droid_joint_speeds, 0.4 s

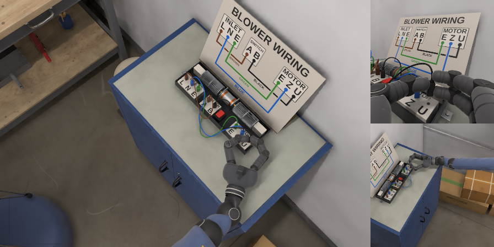R joints 30 58 -52 61 18 30 157, 959 -671 93, 93 35 -3, 35 -93 7, 4, tips 0 -16 158, 15 9 160, -15 13 160. Torso joints 901. Base. Camera 536 -735 1184, 28 23 -93, 64 -77 0

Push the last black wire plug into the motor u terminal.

[-0.04, -0.11, 0.11, -0.11, 0.03, 0.07, -0.06, 1.00, 0.000, 0.000, 0.000, 0.000, 0.000, 0.000, 0.000, 0.000, 0.000, 0.000, 0.000, 0.000, 0.000]
